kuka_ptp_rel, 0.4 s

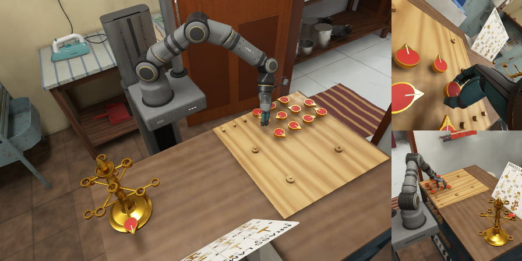R joints -56 48 3 83 -44 64 125, 395 345 56, 0 0 -100, 75 -66 0, 36, tips 13 14 105, 18 63 106, 4 63 105. Torso joints 592. Base. Camera 1013 -186 830, -66 24 -71, 44 89 -12

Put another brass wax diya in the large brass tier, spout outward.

PTP_REL {A1 5.37, A2 -15.09, A3 -2.53, A4 20.75, A5 -1.66, A6 -6.58, A7 1.74}
GRIP(21.1)
SET_thumb({thumb_x -0.3, thumb_y 4.0, thumb_z -1.8})
SET_index({index_x -0.2, index_y -1.3, index_z -1.0})
SET_middle({middle_x -0.3, middle_y -1.2, middle_z 0.0})
